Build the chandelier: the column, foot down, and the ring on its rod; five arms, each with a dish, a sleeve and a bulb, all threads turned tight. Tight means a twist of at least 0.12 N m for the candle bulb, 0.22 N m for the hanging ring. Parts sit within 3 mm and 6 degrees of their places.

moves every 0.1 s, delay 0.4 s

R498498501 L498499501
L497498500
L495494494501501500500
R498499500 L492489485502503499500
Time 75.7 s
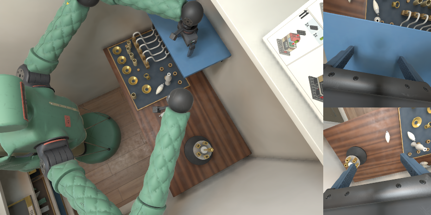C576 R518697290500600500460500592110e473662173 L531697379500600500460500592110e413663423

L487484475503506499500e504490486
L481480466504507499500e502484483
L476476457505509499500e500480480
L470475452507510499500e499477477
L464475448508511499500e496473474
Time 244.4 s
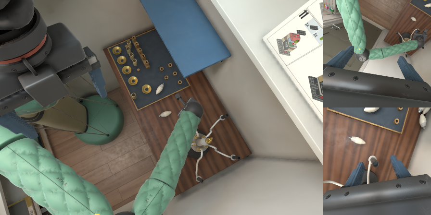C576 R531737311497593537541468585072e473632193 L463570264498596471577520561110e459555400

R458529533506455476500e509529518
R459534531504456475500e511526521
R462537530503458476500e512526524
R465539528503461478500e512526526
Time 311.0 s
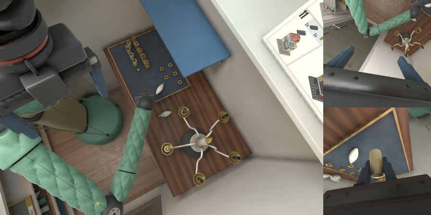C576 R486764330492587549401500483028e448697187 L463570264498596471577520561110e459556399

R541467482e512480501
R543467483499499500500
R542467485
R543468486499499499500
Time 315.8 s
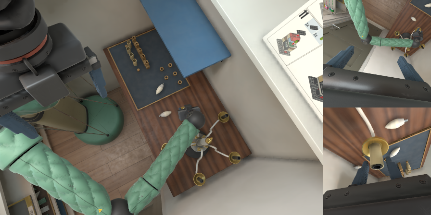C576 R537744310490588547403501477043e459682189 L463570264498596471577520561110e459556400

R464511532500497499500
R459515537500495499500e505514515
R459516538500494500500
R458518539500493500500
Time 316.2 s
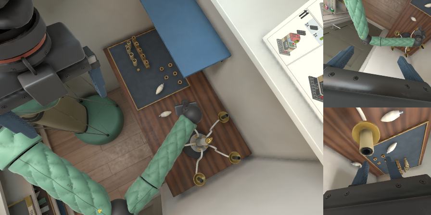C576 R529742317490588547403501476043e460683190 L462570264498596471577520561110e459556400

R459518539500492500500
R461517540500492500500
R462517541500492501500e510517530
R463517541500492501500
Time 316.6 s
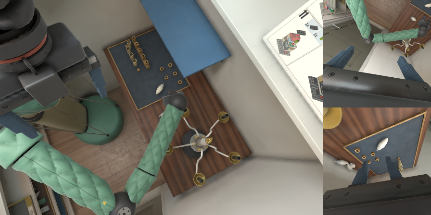C576 R511750333486588546405502468043e461689197 L462570264498596471577520561110e459556399

R464516542500492500500
R463516544500491501500
R465515543500491501500
R464515545501492501500
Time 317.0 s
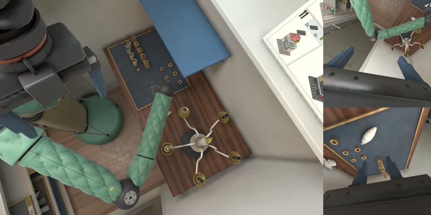C576 R493759354479588543411501455043e465697209 L462570264498596471577520561110e459556399

R466515544501493501500e505517541
R466516546500494501500e505516545
R468516545500495500500e502517544
R469517543501496500500e499518542
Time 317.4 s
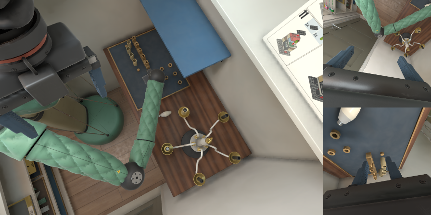C576 R478767373472587541417500444043e468706226 L462570264498596471577520561110e459556399

R472517541
R478515532
R486511521500500499500
R494505510
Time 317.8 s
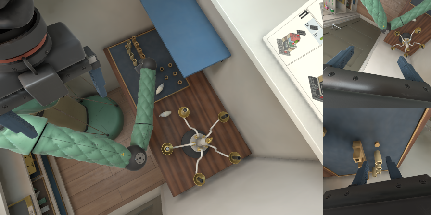C576 R466774390469587539421500438043e469713245 L462570264498596471577520561110e459556399

hold
hold
hold
hold
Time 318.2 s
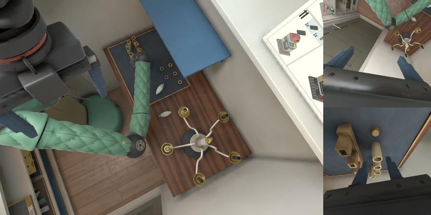C576 R460779401469587539422500438043e468718255 L462570264498596471577520561110e459556398

hold
R496506504
R494513506
R492518509
R492519510
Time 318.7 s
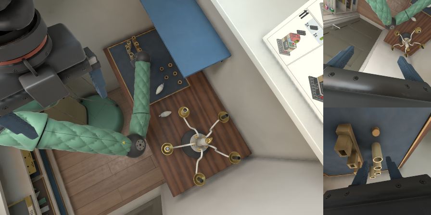C576 R460779400469587539422500438043e468718255 L463570264498596471577520561110e459556398

R492518509
R494514507
R496508504
R498501501
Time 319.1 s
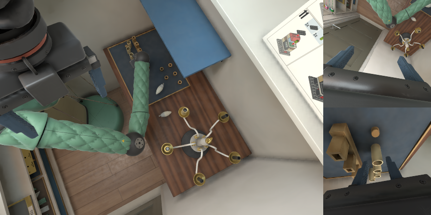C576 R457787404469587539422500438043e465722258 L462570264498596471577520561110e459556398

hold
R499499500500500500480
hold
hold
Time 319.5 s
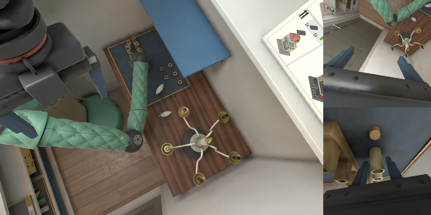C576 R455791406469587539422500438043e464724260 L462570264498596471577520561110e459556398

hold
hold
hold
R499489500500500500506
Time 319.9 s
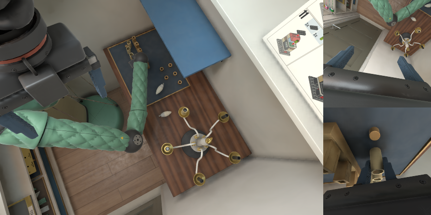C576 R455791405469587539422500438028e464724260 L462570264498596471577520561110e459556398

R501478496
R505471484499498500500
R510471470499496500500
R514471458499494500500e512476464
R515474452499493499500e510475460
R516476449499493499500e507476458
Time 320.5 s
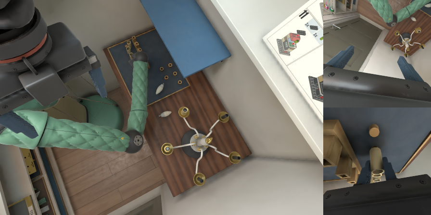C576 R457783402469587539422500437028e466720257 L462570264498596471577520561110e459556398

R516477448499492499500
R517477448499491499500
R516478449499491500500
R518479448500490499500
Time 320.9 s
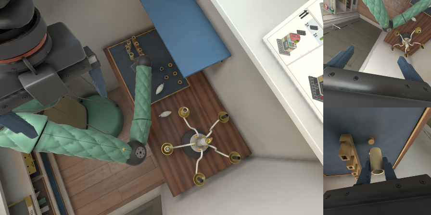C576 R463773384467588535428501431028e470710238 L463570264498596471577520561110e459556398

R518479447500490499500
R517480447499490500500e495474463
R519479447499490499500e495473465
R518480449500490499500e493475467
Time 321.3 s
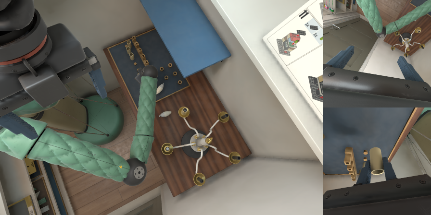C576 R472762358464588530439502421028e469699219 L462570264498596471577520561110e459556399

R519479449500490500500
R519479448500490500500
R519480449499490500500
R519479449499491500500
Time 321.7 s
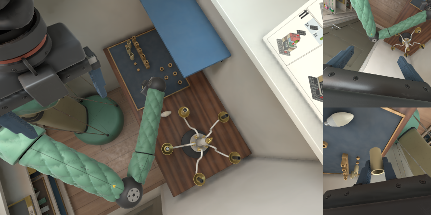C576 R480754334461589524451502413028e466688202 L462570264498596471577520561110e459556399

R520479448500491500500
R520480448500491500500e488478476
R520480449500491500500e490479480
R520480449499492501500e490481482
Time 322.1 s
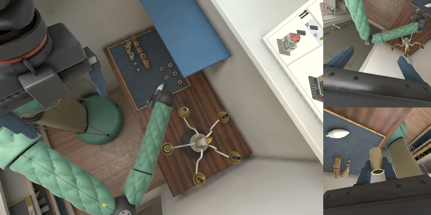C576 R488746314458589519463502407028e460678188 L462570264498596471577520561110e459556399

R519480449499493501500
R520480449499493500500
R519482449499494500500
R518484449499496501500
